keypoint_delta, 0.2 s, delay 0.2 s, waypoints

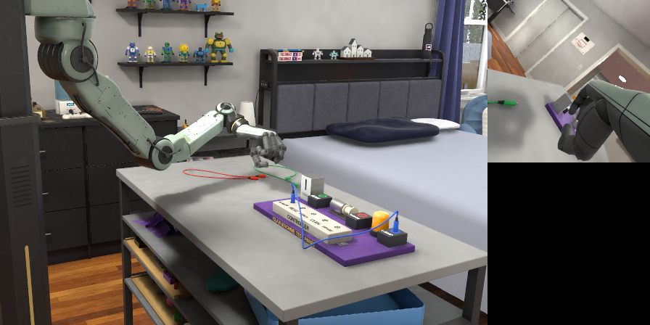R 101 442 1718, 25 86 -45, 73 -47 -49, 12, tips 22 34 129, 23 78 131, 8 52 89, -14 48 79. Base. Camera 536, 1 24 97, 100 -2 0

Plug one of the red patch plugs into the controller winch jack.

R489522539509511546495521538t500500500i500499500m500500500r500500500 B500500500
